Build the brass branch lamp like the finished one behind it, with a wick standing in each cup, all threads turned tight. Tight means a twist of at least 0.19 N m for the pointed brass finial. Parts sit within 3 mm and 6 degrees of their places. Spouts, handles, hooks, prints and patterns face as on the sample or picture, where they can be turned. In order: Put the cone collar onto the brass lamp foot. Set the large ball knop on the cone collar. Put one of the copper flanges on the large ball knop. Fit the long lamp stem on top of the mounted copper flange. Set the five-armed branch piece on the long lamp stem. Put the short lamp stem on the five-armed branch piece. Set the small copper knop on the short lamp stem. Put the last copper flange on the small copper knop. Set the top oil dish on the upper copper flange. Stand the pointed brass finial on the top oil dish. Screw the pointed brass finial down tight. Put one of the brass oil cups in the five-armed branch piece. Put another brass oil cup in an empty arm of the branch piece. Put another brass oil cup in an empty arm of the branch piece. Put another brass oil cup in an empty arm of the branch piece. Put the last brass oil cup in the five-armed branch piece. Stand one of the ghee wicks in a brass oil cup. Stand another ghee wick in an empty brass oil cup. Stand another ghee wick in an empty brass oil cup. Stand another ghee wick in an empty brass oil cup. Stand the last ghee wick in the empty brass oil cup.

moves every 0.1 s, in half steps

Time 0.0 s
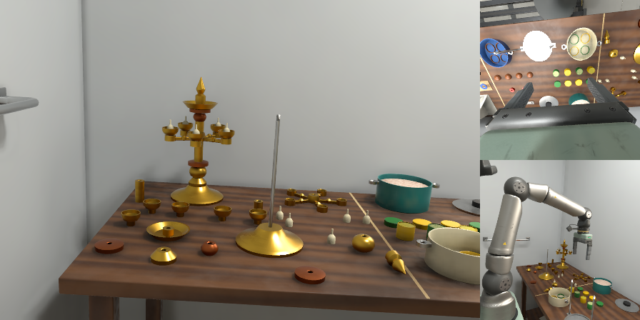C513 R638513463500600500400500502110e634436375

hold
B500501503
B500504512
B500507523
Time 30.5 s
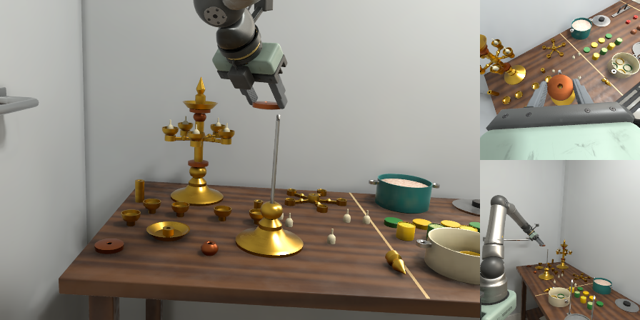C513 R513520459538568562585500447051e553445367

R506500510
R513500520
R519500530
R522502535
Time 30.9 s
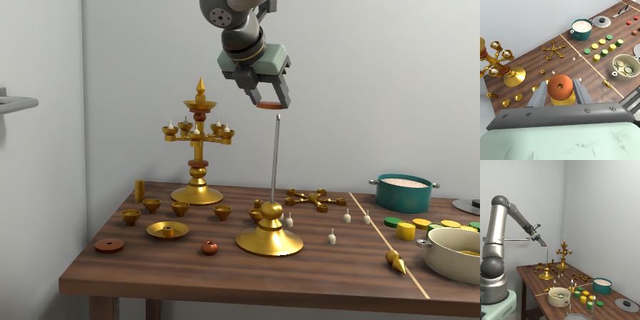C513 R516520463539568562585500447051e553445369

R520504535
R515504528
R511504517
R505506508
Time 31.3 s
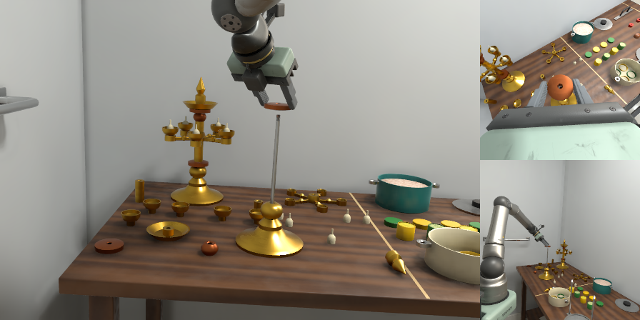C513 R519521469538568562585500447051e553446371

R501508502
R500508500
R502508499
R502508499
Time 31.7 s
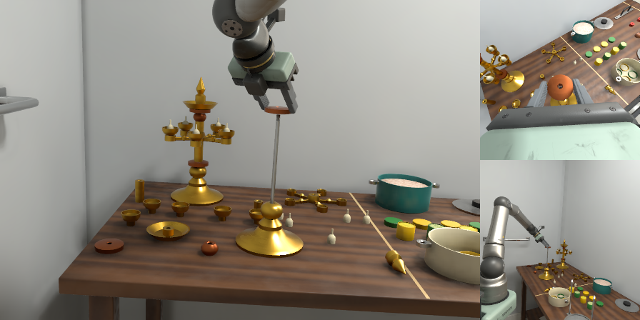C513 R520523470538568562585500447051e552446372

R500510500
R500514500
R500524500
R500534500
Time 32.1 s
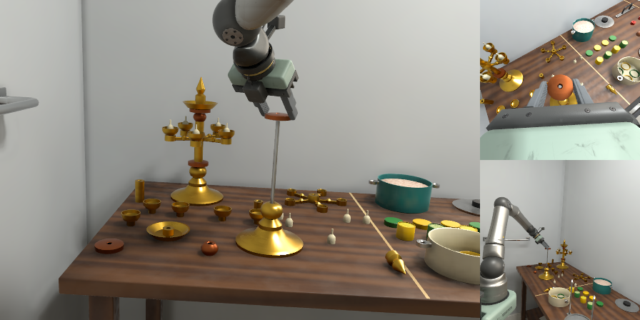C513 R520526470538568562585500447051e551447372

R500548500
R499562498
R499578498
R500588500
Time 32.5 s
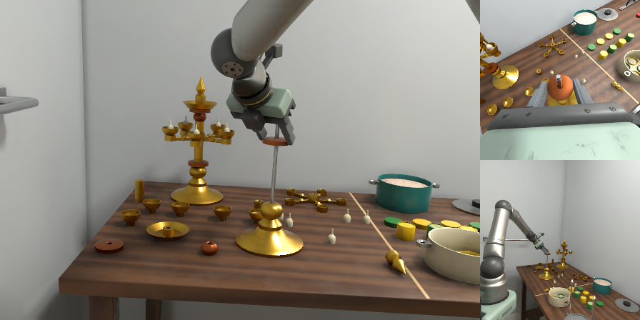C513 R520541470539568562585500447051e545451374

R500592500
R500592500e447542510
R499576498
R499558498
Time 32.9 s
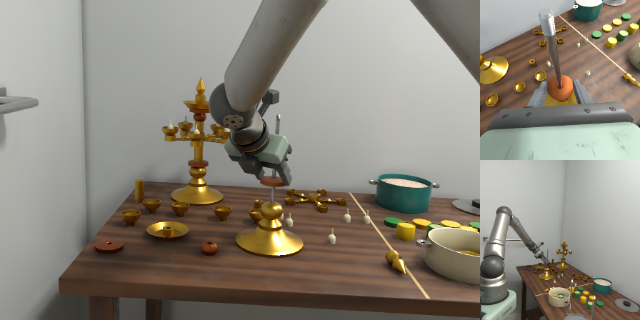C513 R520558470539568562585500447051e534460377

R502540499
R500528500
R499516498
R499512498
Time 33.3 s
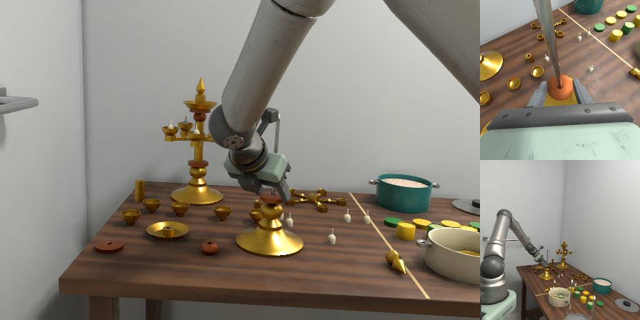C513 R520567470539568562585500447051e530464378

R500506500
R500504500500500500521
hold
hold
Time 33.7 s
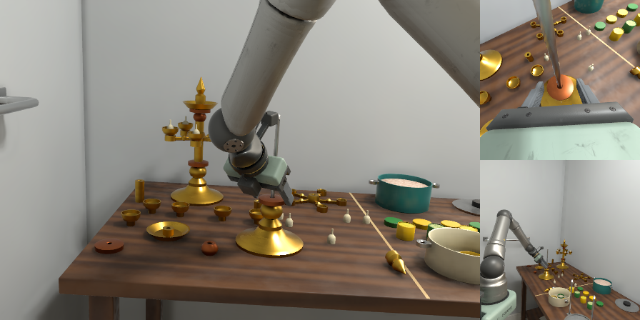C513 R520568470538568562585500447072e529465378

hold
hold
hold
R491492489
R478480481500496500500
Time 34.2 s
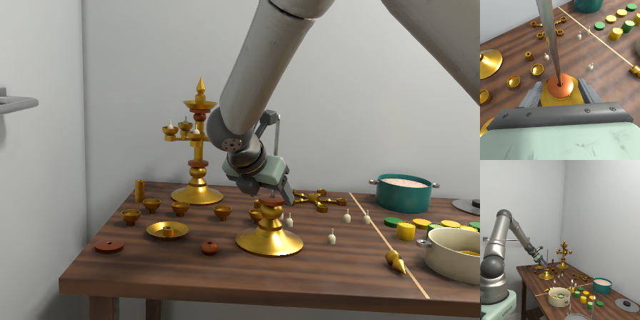C513 R518567468538568562585500448072e530464377

R454468479502490499500
R433464488503484498500
R417468507503478498500
R409474529503472498469
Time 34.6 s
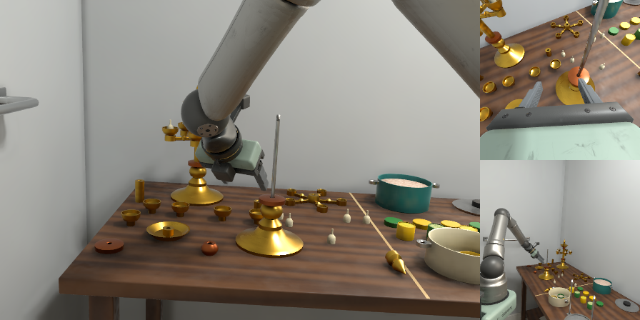C513 R503560468530566569592500460072e530463374

R412488551506468498500
R417502564508468497500
R422512571506468498500
R424516574507468500500
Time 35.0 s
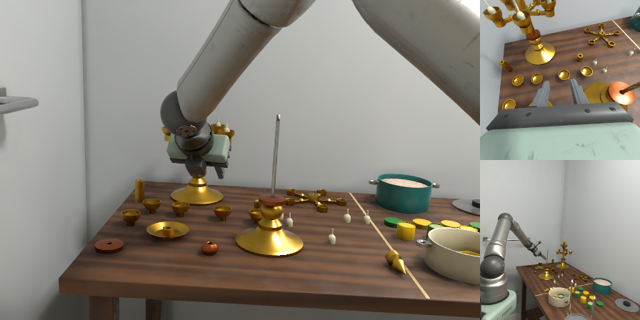C513 R486560480516563576598499480041e525470380

R427518575507468500500
R427518575507466500500
R425518576508466502500
R426520573508468502500
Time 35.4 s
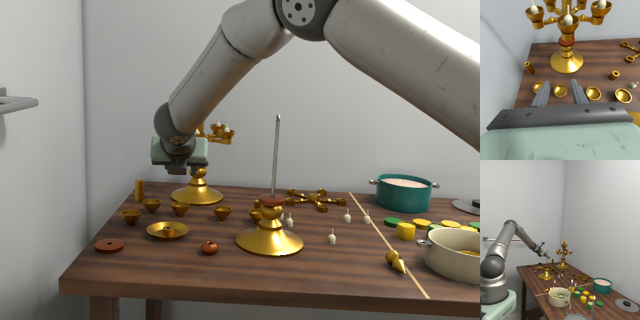C513 R470564496496559581600500505041e521481390

R426522573508468502500
R427520575507468503500
R427522575507468503500
R427522572507466503500
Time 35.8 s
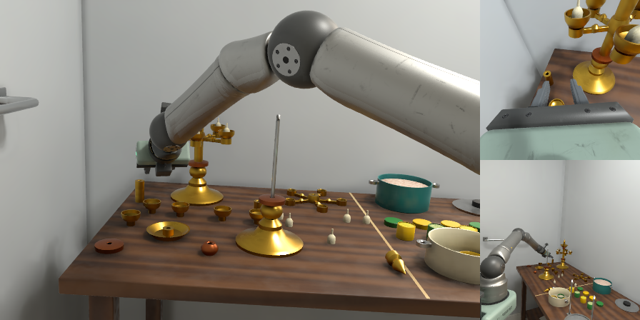C513 R451569514474554580595500531041e520496404

R430524565507468503500
R439520560507474503500
R456516547504482502500
R477512531502488503500
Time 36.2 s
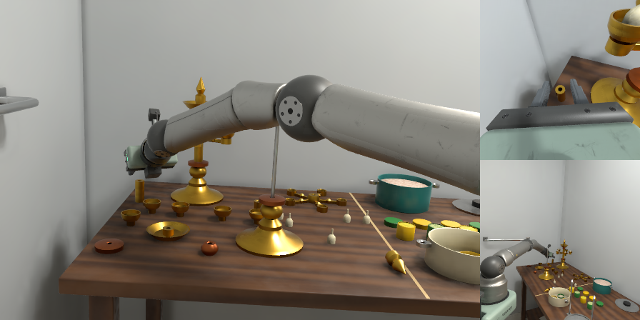C513 R440573525460551576589500546041e526517419

R488506515
hold
R501500502
hold
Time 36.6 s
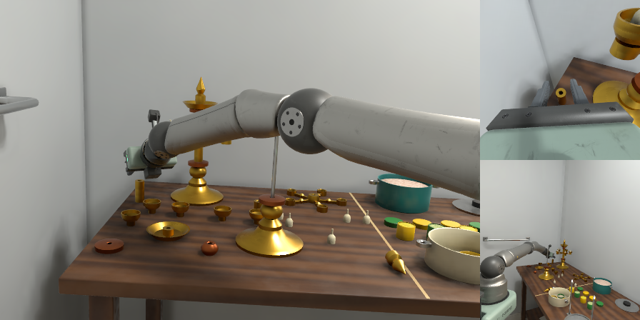C513 R439573527459550576588500548041e527522421

hold
hold
R500506500
R500514500
R500522500
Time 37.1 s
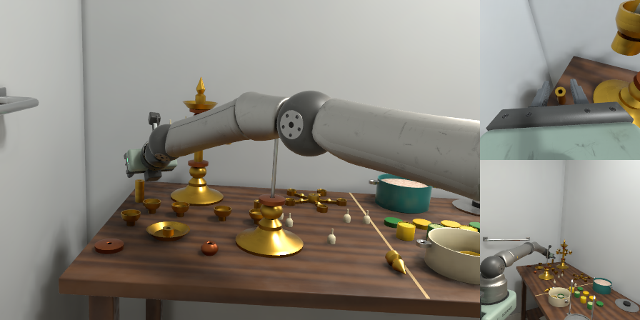C513 R439575527459550576588500548041e527523421

R500528500
R500532500
R501530502
R500524500
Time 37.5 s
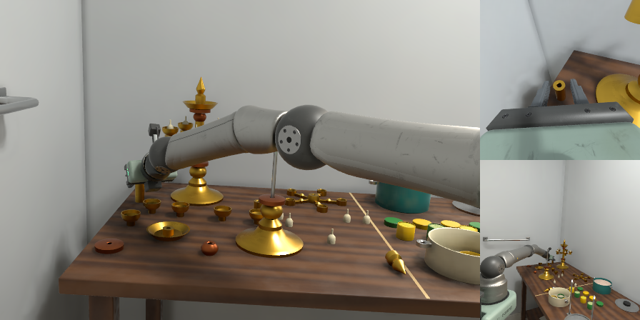C513 R439582527459550576588500548041e527528421

R498516501
R500512500
hold
R500500500
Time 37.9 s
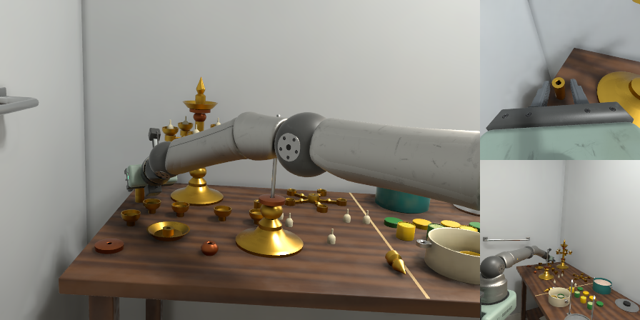C513 R439584527459550576588500548041e527531421

hold
R500500500500500500460
R500500500
hold
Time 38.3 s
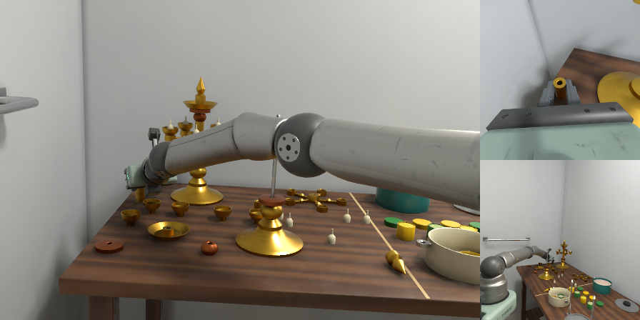C513 R439584527459550576588500548022e527531421

hold
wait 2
R504484495500504500500
R512466485500508500500
R526444470502516499500
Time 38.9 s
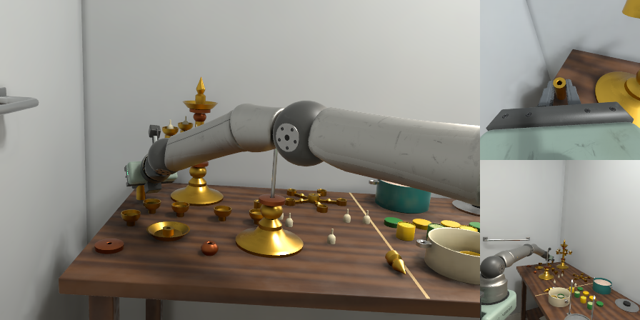C513 R440580525461550577589500545022e525524419

R543434456500528500500
R552428448500536500500
R559430444499538498500
R558436442499538498500
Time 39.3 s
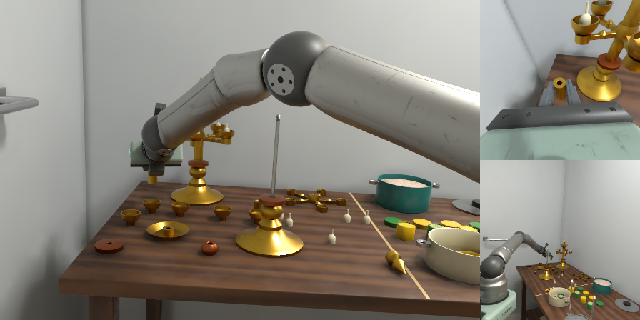C513 R449568516477550583596501526022e519500404

R557438440500538500500
R557442440502538499500
R557442440501538497500
R556444439499538498500
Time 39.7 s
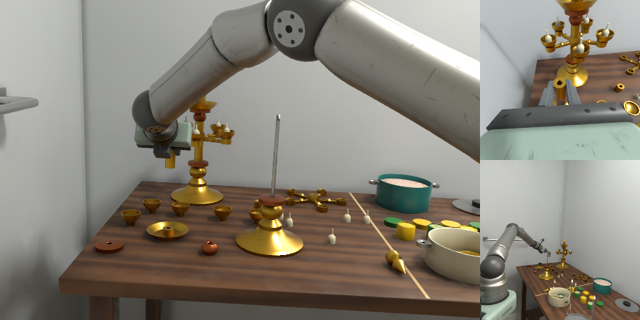C513 R464553502504550587600500495022e519486393

R556444439500538500500
R554446440500538500500
R552448441499538498500
R554446440499538498500
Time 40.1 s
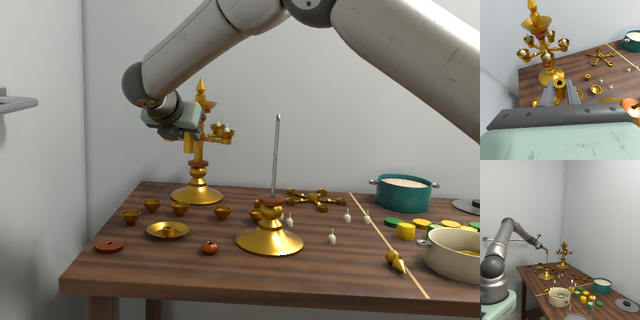C513 R476541489528550582594500467022e522477385

R555444437499538498500e509472466
R556444436500538500500
R556444436500538500500
R556444436499538498500
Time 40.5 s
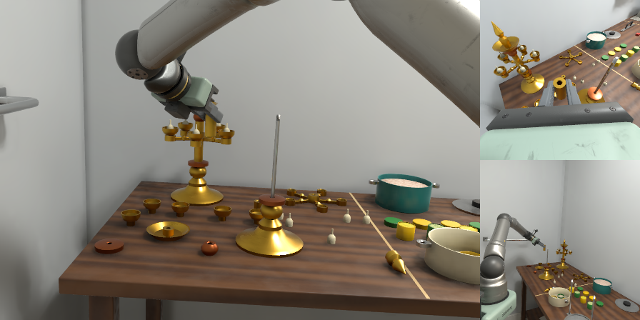C513 R489528475550550571582501442022e525470378

R556444436499538498500
R553446438499536498500
R550450445499532498500
R540462458499524498500
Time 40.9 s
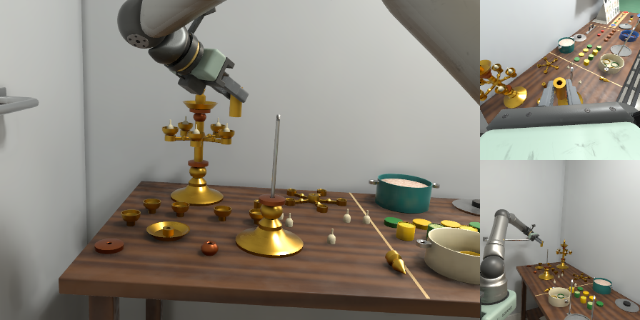C513 R501517462567550555564500423022e529464374

R525474472500516500500
R510488486
R504496495
hold
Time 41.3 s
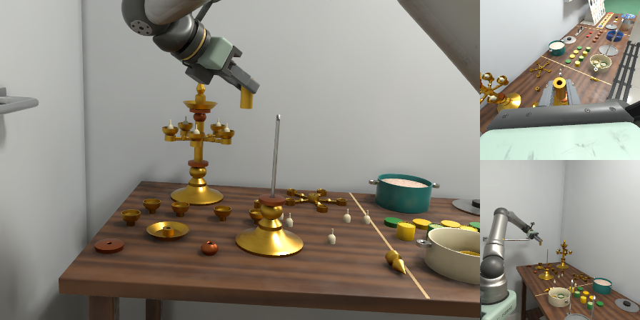C513 R505513458570550550558501418022e531462373

hold
hold
R514500510
R531500523
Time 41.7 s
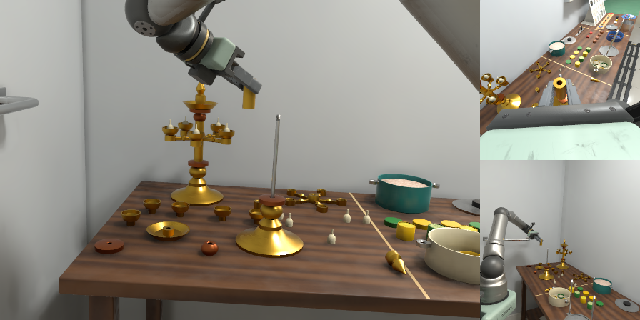C513 R507513460570550551558501419022e532461373

R547500534
R555500538
R550502534
R542504528
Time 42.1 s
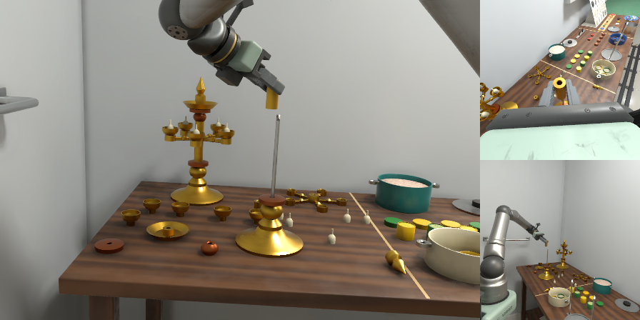C513 R517514467571550550558500418022e536458376

R525506517
R514506510
R505508504
R500508500
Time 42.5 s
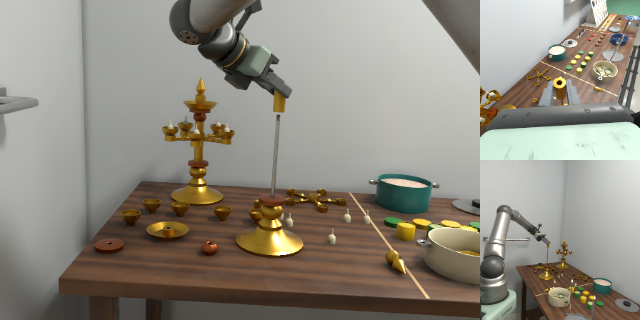C513 R521516470571550550558500418022e537457377

R499508498
R499510498
R500512500
R500514500
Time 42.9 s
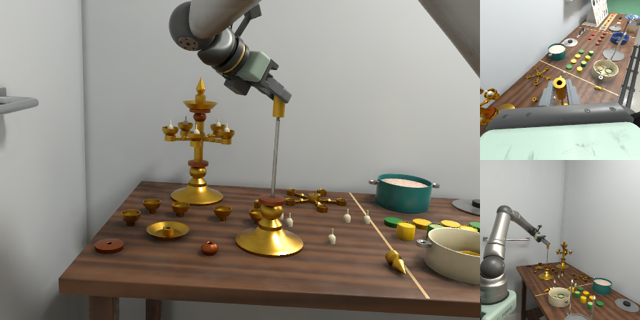C513 R521518470570550550558500419022e537458377

R500520500
R500530500
R500544500
R500558500
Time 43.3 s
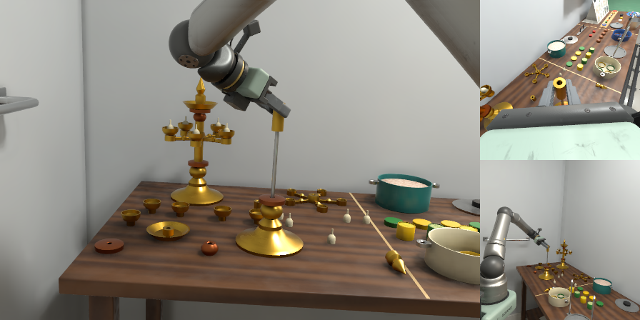C513 R521526470570550550558501419022e534460378

R500574500
R500584500
R497588499
R499586498e466540510
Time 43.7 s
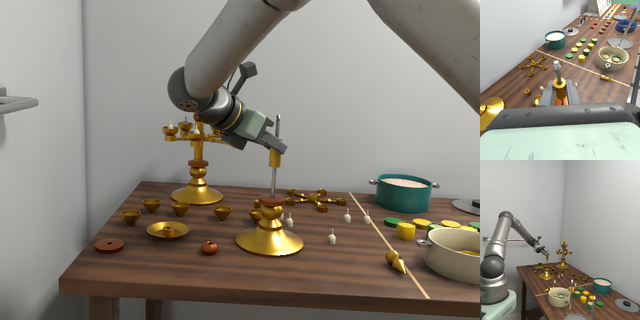C513 R521545470571550550558500418022e528467380

R500572500e471536507
R500554500
R500538500
R500526500
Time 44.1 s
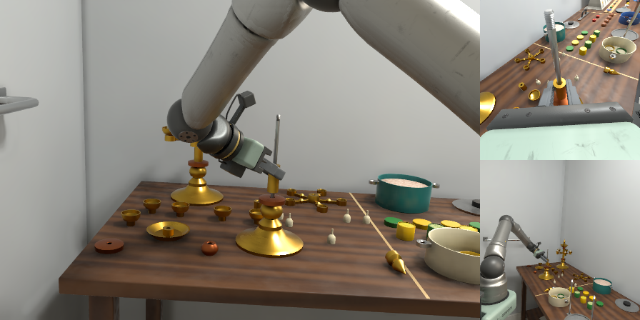C513 R521556470571550550558500419022e523473382

R500516500
R500510500
R499506498
R500504500500500500519
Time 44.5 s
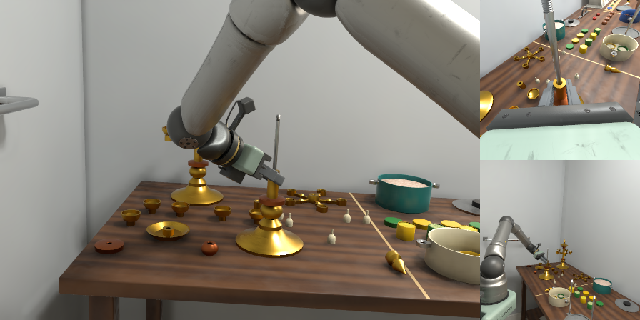C513 R521559470570550550558501419022e522475382

R500502500
hold
hold
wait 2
R487490491
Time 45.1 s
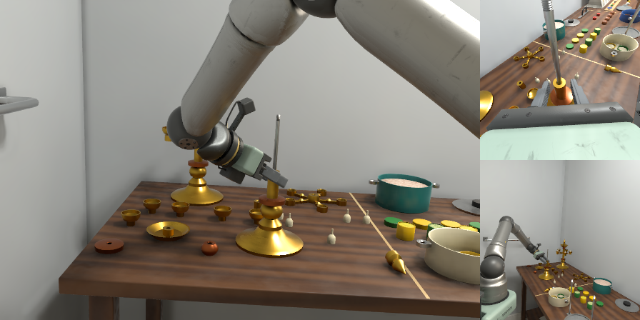C513 R520559470571550550558500418041e522475382

R470480483498500501500
R454468487497498502500
R445458499496496505500
R454458524492496510500
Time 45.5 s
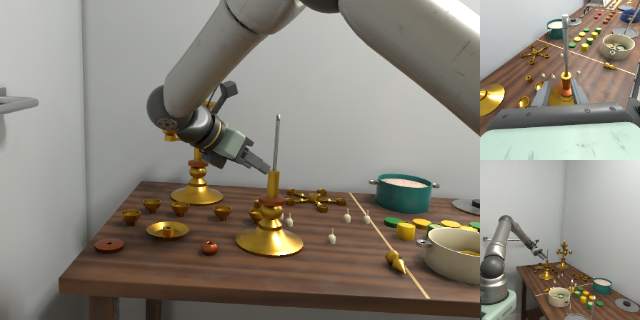C513 R510551468568554550560500420041e523474381

R472466553491494513500
R496478583490492514500
R515490595488490515500
R533502600490492514500
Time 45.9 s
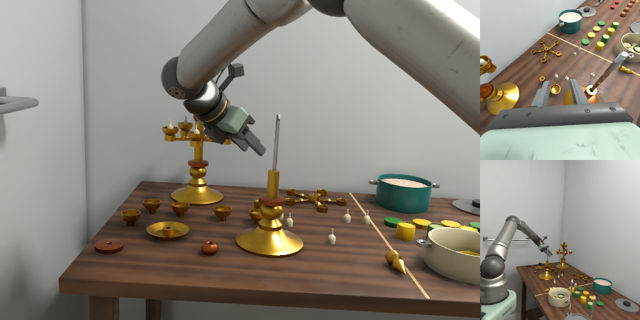C513 R510547486559564549564500423041e528473392

R545508597492492510540
R552516590494492509540
R557518587494492509540
R559522586495492508529
